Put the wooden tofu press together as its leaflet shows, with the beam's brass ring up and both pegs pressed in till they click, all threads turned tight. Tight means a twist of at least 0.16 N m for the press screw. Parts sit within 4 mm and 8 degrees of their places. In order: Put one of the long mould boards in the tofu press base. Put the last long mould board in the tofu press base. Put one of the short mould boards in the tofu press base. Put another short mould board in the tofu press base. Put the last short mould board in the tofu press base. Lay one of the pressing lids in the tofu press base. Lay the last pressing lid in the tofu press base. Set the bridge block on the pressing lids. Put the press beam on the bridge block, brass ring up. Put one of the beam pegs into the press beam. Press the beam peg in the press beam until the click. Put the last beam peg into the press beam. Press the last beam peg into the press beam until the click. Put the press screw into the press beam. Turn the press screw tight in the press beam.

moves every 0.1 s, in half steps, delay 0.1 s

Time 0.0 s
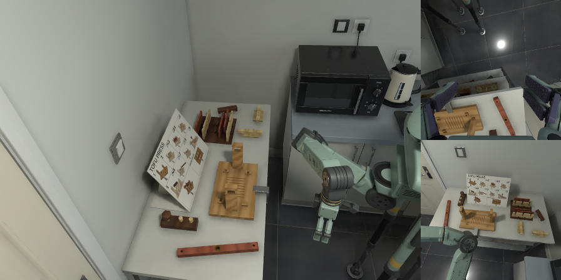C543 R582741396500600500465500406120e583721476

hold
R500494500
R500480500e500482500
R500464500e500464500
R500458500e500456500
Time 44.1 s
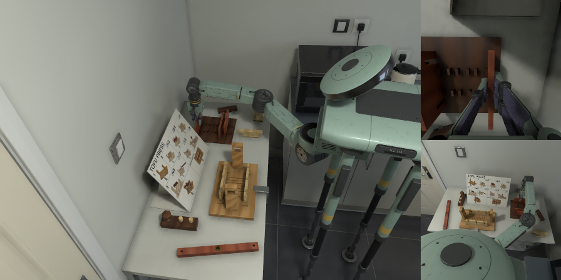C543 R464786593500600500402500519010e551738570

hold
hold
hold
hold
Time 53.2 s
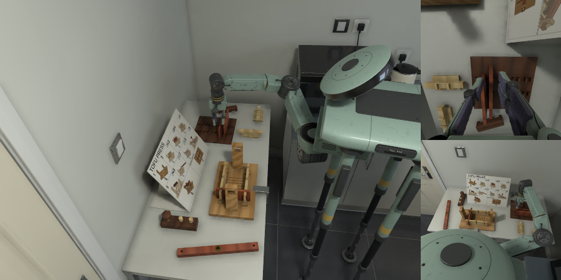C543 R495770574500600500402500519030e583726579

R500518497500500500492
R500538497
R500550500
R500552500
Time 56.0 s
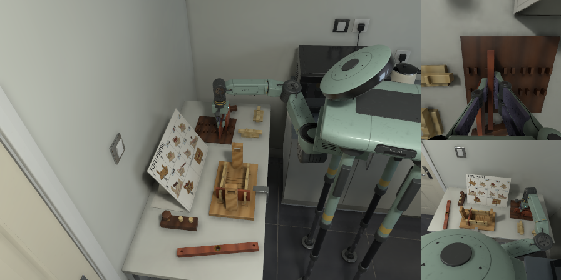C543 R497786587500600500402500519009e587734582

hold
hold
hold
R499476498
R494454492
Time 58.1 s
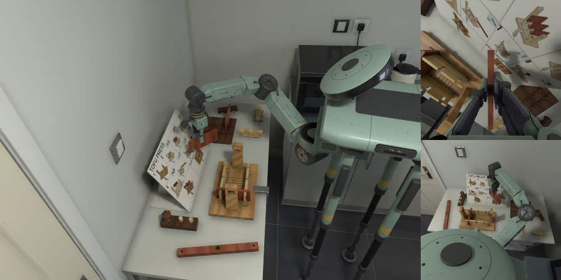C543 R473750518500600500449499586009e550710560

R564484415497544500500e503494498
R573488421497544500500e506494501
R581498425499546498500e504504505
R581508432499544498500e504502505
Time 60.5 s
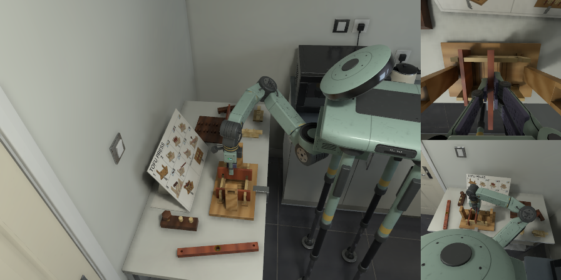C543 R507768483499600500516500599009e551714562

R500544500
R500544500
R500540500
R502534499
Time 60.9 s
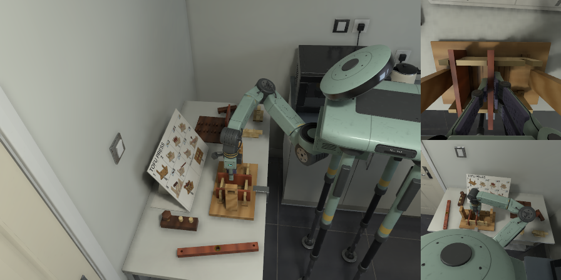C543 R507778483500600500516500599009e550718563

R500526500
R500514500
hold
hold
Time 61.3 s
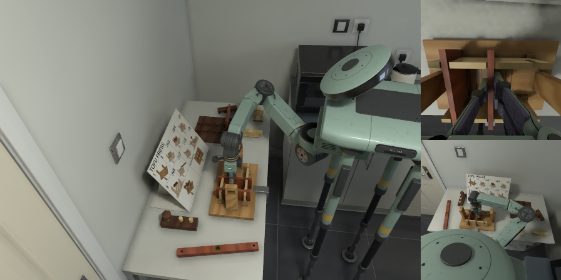C543 R507782483500600500516500599009e549720564

R500500500500500500516
hold
hold
hold
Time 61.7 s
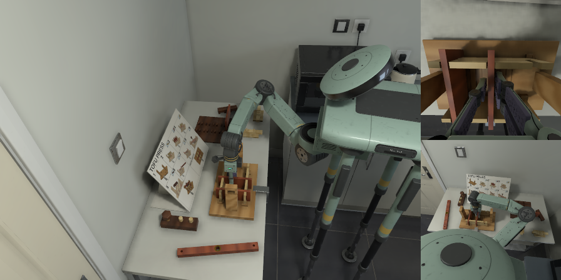C543 R507782483500600500516500599020e549720564

hold
hold
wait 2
R500478500
R500454503500498500505e506492501
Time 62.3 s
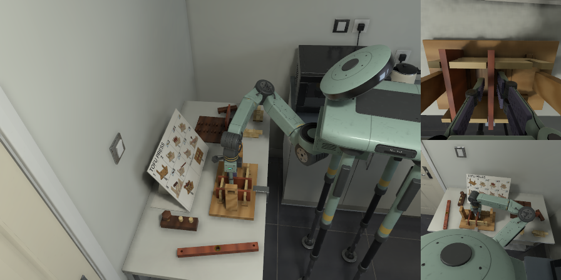C543 R507782483500600500516500599025e549720564

R495438516500490500500
R488438534499482498500
R478446561499472498500
R470462587500464500500
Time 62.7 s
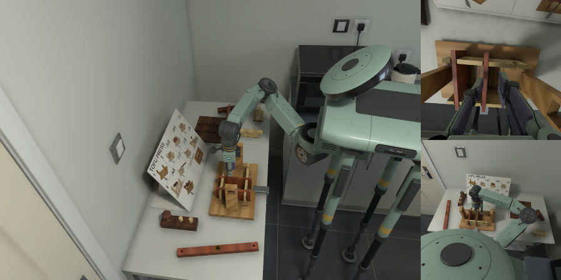C543 R505769489500600500506500600030e552718565

R468476604500460500500
R469484608500460500500
R471490609502460499500e548506524
R475490611503460500500e550492517
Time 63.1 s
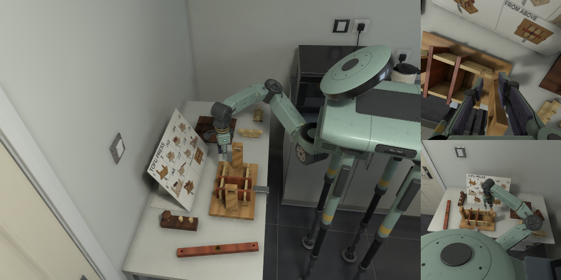C543 R498764511500600498476501597030e560725572

R483490608503462500500e552484513
R488490611501462502500e548494514
R497488612501460502500e550492513
R505488611503460500500e549488509
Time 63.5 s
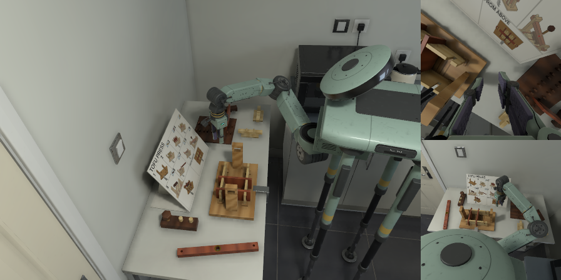C543 R495761534500600499450501586030e571723575

R515488611503460500500e548502511
R523490608501462502500e549498509
R527494610500460500500e554490505
R529498608502460499500
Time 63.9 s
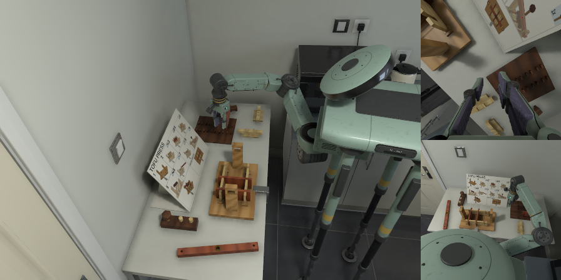C543 R498759559500600499427500568030e582723578

R526504608503460500500
R523512608501462502500e530500503
R520518607501462502500e526496501
R519522603503462500500
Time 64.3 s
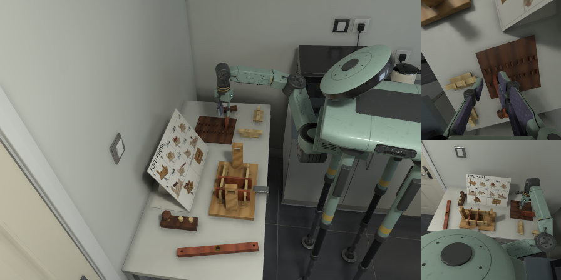C543 R503760583500600499410500544030e590723579

R513530588502466499500
R510532570502472499500
R506532548503478500500
R504528525503484500500
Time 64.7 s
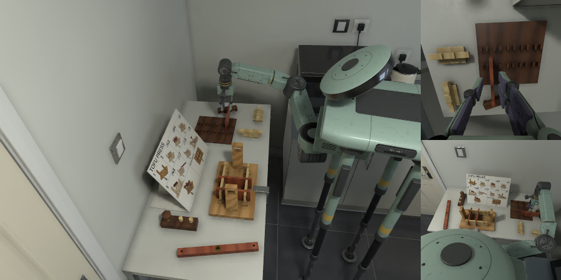C543 R506766600500600499402500521030e591727580

R500518510
R500508503
R499504498500498500500
hold
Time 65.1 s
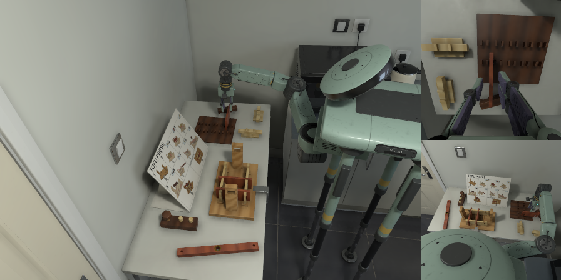C543 R506770603500600500401500516030e591729581

R500500500500500500500
hold
R500502500
R501518504
R503536510500502500500
R503548510
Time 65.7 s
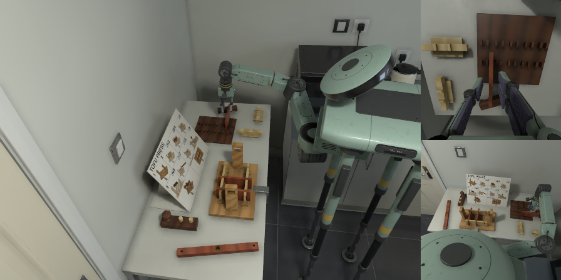C543 R506771603500600500401500516030e592730581

R501552504501502502500
R501552502
R500548500
R500530500
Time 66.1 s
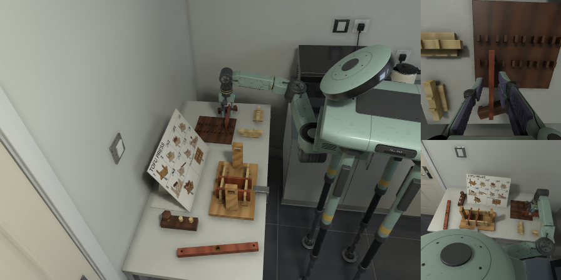C543 R507782604500600500401500517030e594736582

hold
hold
R500498500500500500470
hold
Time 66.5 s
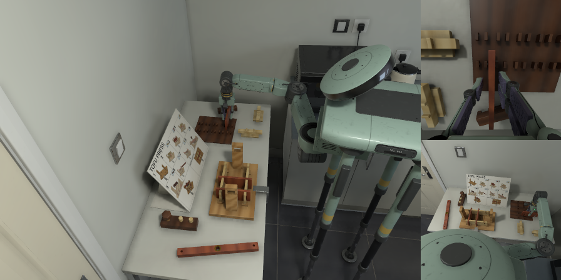C543 R507786604500600500402500517030e594738583

hold
hold
hold
hold
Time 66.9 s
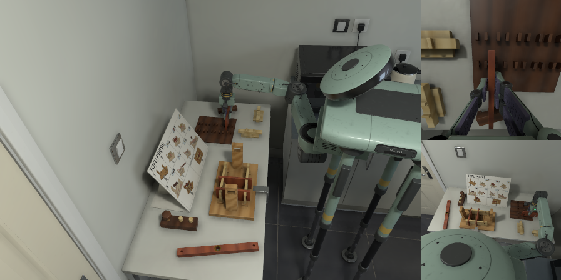C543 R507786604500600500402500517010e594738583

hold
hold
hold
hold
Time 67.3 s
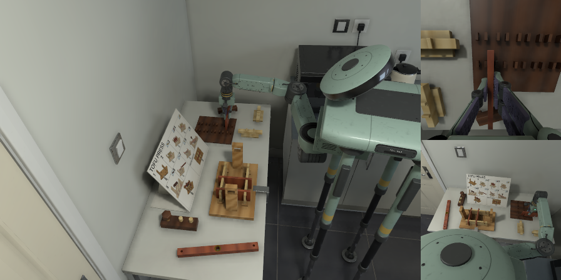C543 R507786604500600500402500517009e594738583

R500478500500502500500
R499452496500506500500
R499428478500522500500
R501422457500538500500
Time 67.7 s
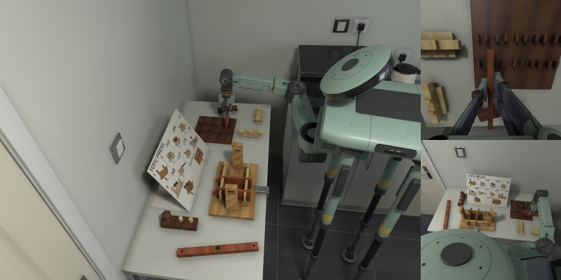C543 R507780604499600500402499521009e593733582

R503430430500548500500
R503446413497548500500
R501456402497550500500
R499462398499550498500
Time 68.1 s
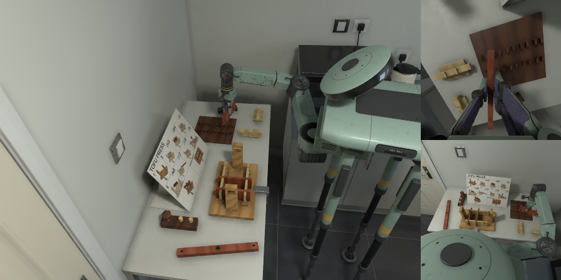C543 R507767590499600501413499550009e595726580

R497462395499550498500
R495460396497550500500
R493456398498550501500
R493452400498550501500
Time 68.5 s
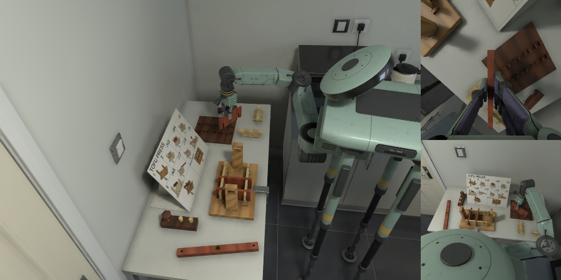C543 R507758568500600501438499578009e595717577

R491448404497548500500e470468483
R491446407497548500500e462476486
R491446407499550498500e458478484
R494446405500550500500e454482485
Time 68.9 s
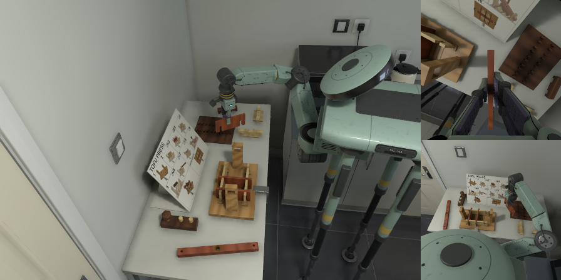C543 R506747547500600500471500596009e590708573

R500450403498550501500e455482483
R503458400497548500500e454482482
R508472397499534498500e446494485
R512492399499518498500e448502487
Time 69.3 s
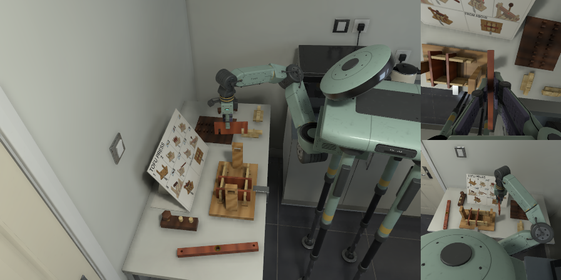C543 R506736526500600500508500600009e580704569

R515524406e458506491
R513556420e454532505
R509576446e461544514
R506584468e478538514
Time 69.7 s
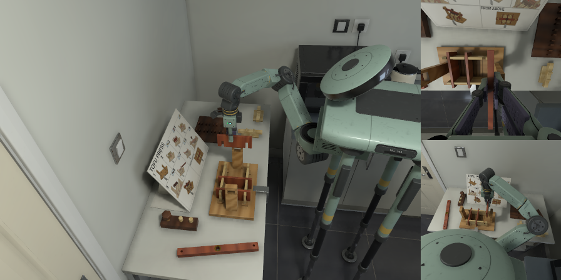C543 R509743504500600500516500599009e567708567

R504574485e492528513
R502554493e497522510
R500534497
R500518500
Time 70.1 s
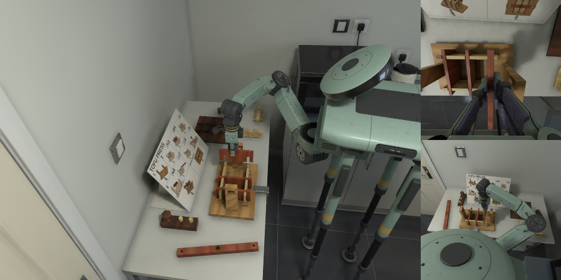C543 R510756501501600500516500599009e566712569

R498508501
R500504500
R500502500500502500500
R500502500
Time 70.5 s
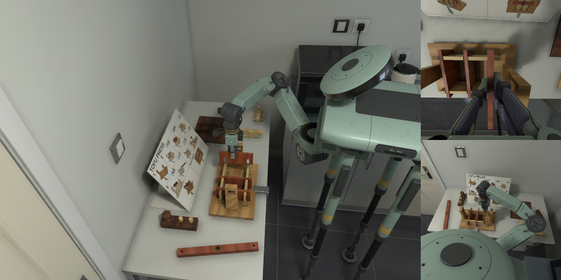C543 R510759501500600500516500599009e566714570

R501502502
R500504500
R500504500
hold
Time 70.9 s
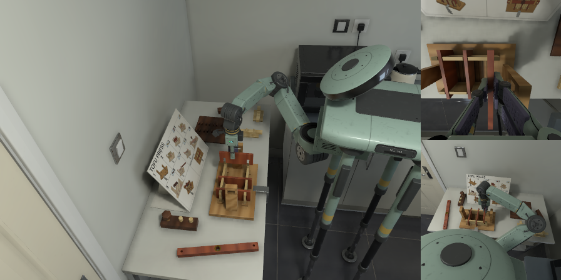C543 R510760501500600500517500599009e566714570

hold
R500500500
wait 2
R500510500
R500520500500498500500
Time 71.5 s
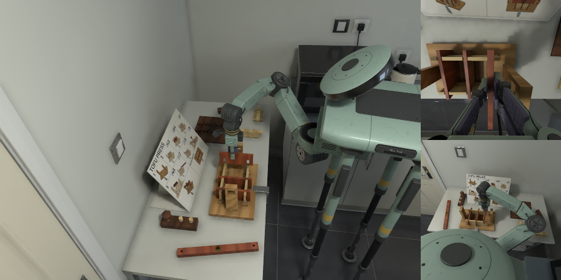C543 R510760501500600500517500599009e566714570

R500524500
R500524500
R500530500498500501500
R500536500
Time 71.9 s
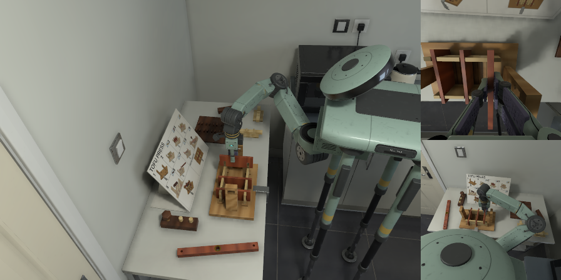C543 R510766501500600500516500599009e566716571

R500542500
R500544500
R500544500
R500542500
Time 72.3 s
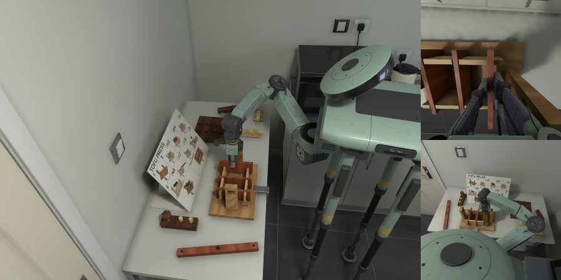C543 R510775501500600499516501599009e565720572

R500534500
R500524500
R500512500
hold
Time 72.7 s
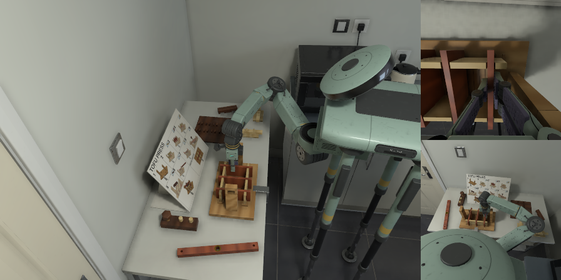C543 R510782501500600499516501599009e565723573

hold
R500500500500500500516
hold
hold
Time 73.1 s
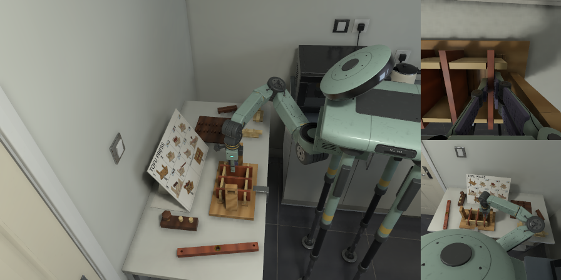C543 R510782501500600499516501599012e565723573

hold
hold
hold
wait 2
R500478500
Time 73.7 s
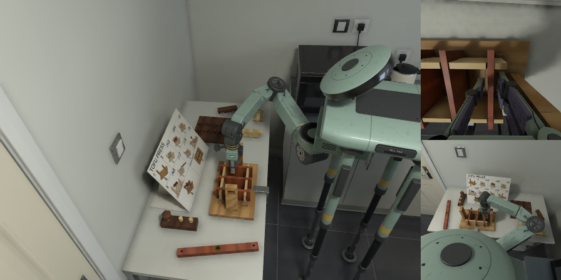C543 R510782501500600499516501599025e565723573

R497458500500500500517
R482450499
R458452501
R430462503e455492476
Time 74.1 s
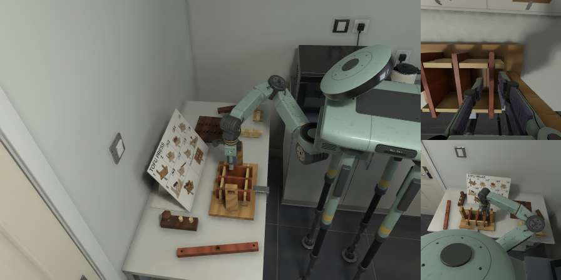C543 R507774501500600499516501599033e564720572

R408472507e440498470
R398480511
R396482518
R400484530
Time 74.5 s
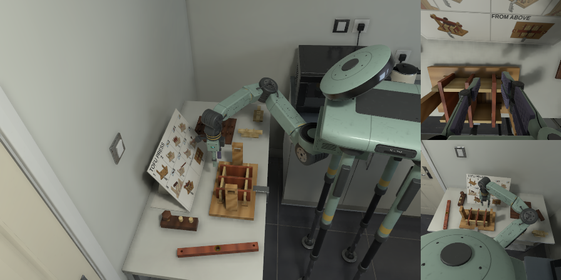C543 R487767502501600499516501599042e553718566

R407488542
R430490567
R463492588
R501494599
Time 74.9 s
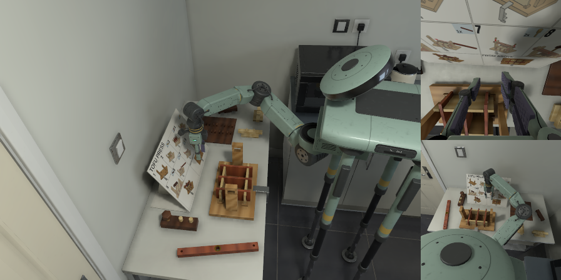C543 R470764513501600499516501599042e545719560

R531498599
R551500595
R560502590
R565504581503500500500
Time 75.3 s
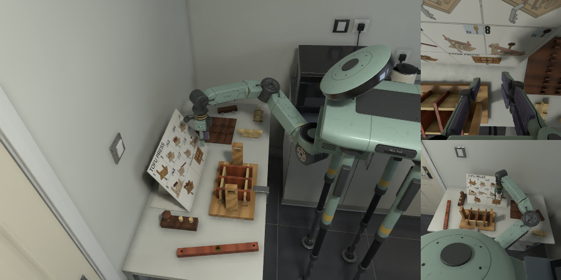C543 R477764534500600499516501599042e556721568

R573508581
R575510574
R577510570e586522528
R581512569
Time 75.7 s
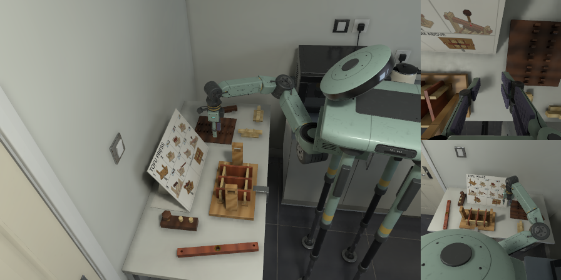C543 R492766552499600500516500599042e575723576

R585516567
R587518563
R583520558e598492497
R585524557e597488490
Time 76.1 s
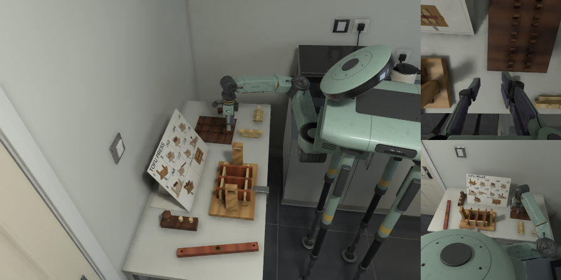C543 R510769566499600500516500599042e595728581

R587526553
R578528544
R564530535
R544528522
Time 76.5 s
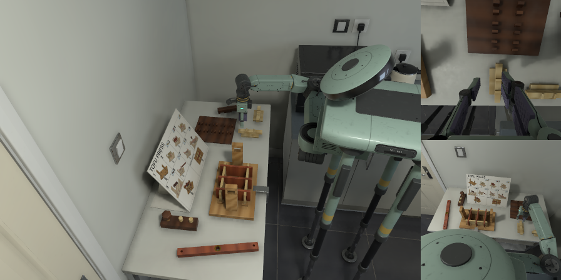C543 R528775577499600500516500599042e616729579

R529524516
R513516508
R505510504500502500500
hold
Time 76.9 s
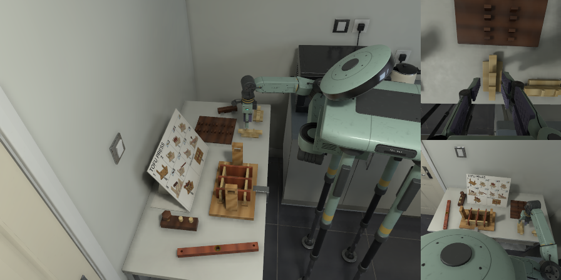C543 R533780580500600500516500599042e623732578

hold
hold
R512516499
R522532499
R520542500
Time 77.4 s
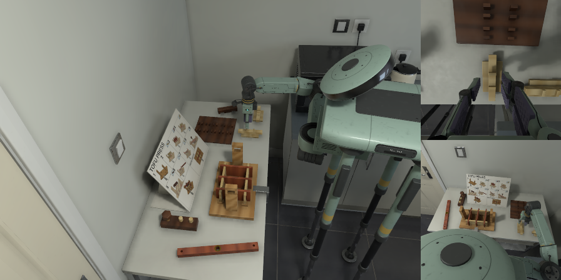C543 R534781580500600500516500599042e624733578

R516548501500502500500
R507552500
R503548500
R500528500
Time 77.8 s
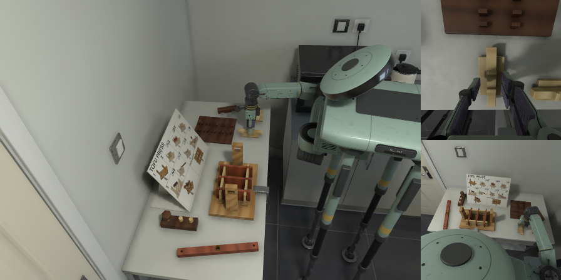C543 R538791580500600500517500598042e628738577

hold
R500500500
R500500500500500500467
hold
hold
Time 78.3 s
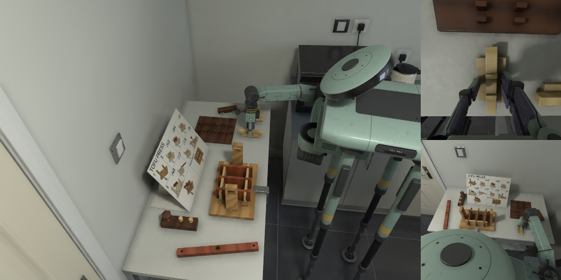C543 R538795580500600500517500598042e628740577

hold
hold
hold
hold
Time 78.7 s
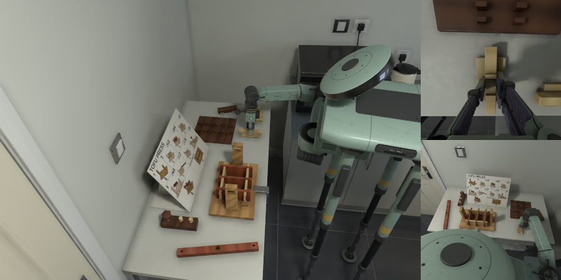C543 R538795580500600500517500598020e628740577

hold
hold
hold
R501472494
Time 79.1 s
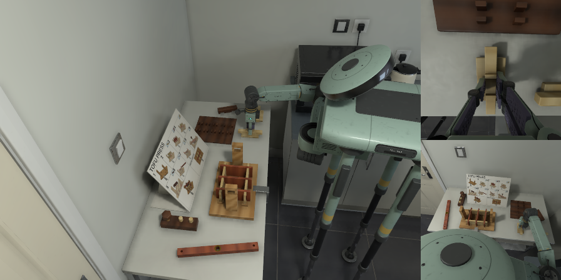C543 R538795580500600500517500598019e628740577

R502444486
R504426462
R506426438
R510430420
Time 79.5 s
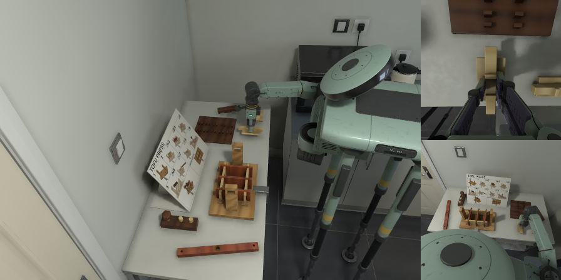C543 R538785576499600500517500598019e628735576

R513442410
R514450405
R513456400
R513462400
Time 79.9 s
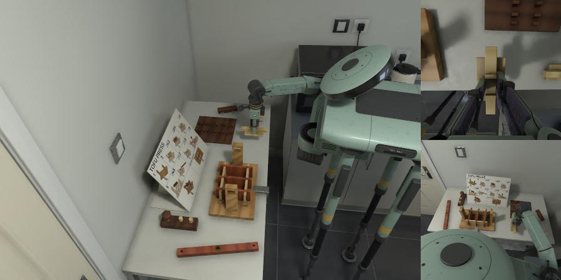C543 R541772557499600501517499598019e629726574

R515464399
R516468398
R513472398
R505474394e446470505
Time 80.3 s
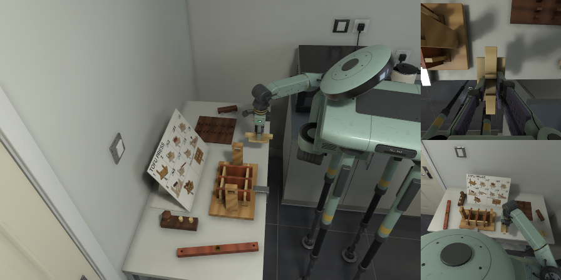C543 R544764535499600501517499598019e626717572

R499478391e410492523
R487484392497498500500e385494523
R473488398e367488512
R459492401e345492503
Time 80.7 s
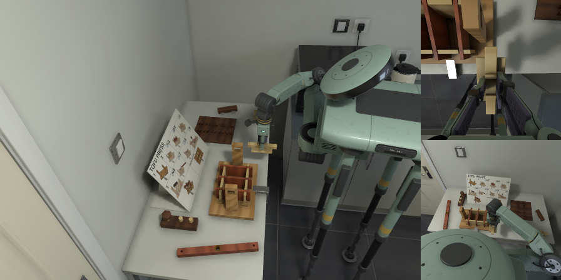C543 R544759512499600501517499599019e609712574

R444498405e327504492
R431504417e334514479
R423508423e345520466
R417514429e368518456
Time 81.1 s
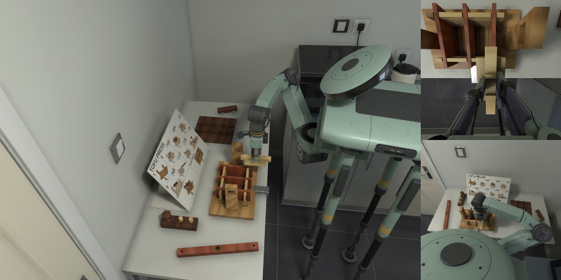C543 R533758492500600501516499599019e574711571

R418518437e399504451
R425520449e421508457
R436520461e428530467
R454524472e446534478
